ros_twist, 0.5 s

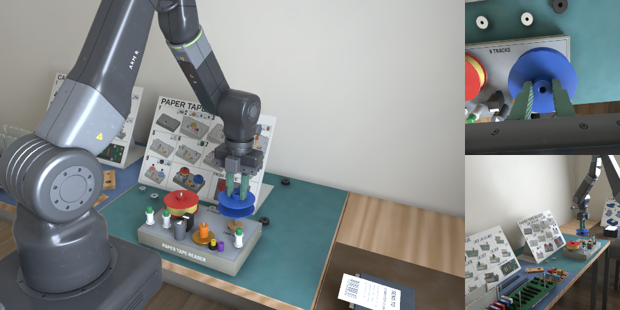R 452 -155 893, 0 0 -100, 0 -100 0, 25. Base. Camera -298 -470 1389, 82 36 -43, 42 -91 4

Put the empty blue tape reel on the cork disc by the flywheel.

twist: {linear: {x: 0.000, y: 0.001, z: -0.025}, angular: {x: 0.00, y: 0.00, z: 0.00}}
gripper: {position: 0.000}
cmd_vel: {linear: {x: 0.000, y: 0.000}, angular: {z: 0.000}}
